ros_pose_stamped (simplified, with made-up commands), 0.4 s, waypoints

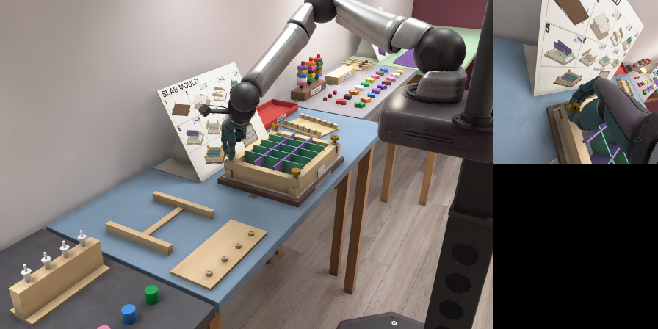R 572 141 946, 1 0 -100, 71 -70 0, 16, tips 15 30 124, 23 60 125, 5 63 125, -10 43 56, -22 42 51. Base. Camera -125 1206 1524, 46 -77 -44, -86 -52 1
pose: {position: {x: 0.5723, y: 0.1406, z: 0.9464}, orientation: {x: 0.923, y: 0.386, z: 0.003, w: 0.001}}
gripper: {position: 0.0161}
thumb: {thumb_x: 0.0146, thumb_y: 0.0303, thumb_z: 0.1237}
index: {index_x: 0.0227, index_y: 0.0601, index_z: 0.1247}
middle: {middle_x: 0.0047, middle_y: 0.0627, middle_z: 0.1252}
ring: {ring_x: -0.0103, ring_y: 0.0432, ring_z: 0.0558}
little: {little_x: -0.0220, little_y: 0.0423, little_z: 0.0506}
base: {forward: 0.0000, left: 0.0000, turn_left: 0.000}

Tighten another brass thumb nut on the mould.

pose: {position: {x: 0.5703, y: 0.1390, z: 0.9455}, orientation: {x: 0.963, y: 0.271, z: 0.000, w: 0.002}}
gripper: {position: 0.0011}
thumb: {thumb_x: 0.0177, thumb_y: 0.0625, thumb_z: 0.1097}
index: {index_x: 0.0204, index_y: 0.0442, index_z: 0.1179}
middle: {middle_x: 0.0049, middle_y: 0.0453, middle_z: 0.1171}
ring: {ring_x: -0.0108, ring_y: 0.0435, ring_z: 0.0554}
little: {little_x: -0.0216, little_y: 0.0422, little_z: 0.0505}
base: {forward: -0.0001, left: 0.0000, turn_left: 0.000}
